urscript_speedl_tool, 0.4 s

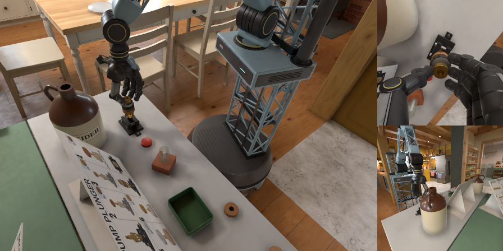R -202 603 722, 0 100 0, 45 0 89, 27, tips 0 -25 175, 30 22 177, 0 25 178, -30 21 177. Camera 767, 5 72 69, 100 -7 0

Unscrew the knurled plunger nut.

speedl(in_tool([-0.002, 0.002, -0.002, -0.01, 0.01, -1.88]), a=5)
rq_move(238)
set_thumb([0.000, 0.028, -0.011])
set_index([0.000, -0.016, -0.007])
set_middle([0.000, -0.023, -0.007])
set_ring([0.000, -0.017, -0.007])
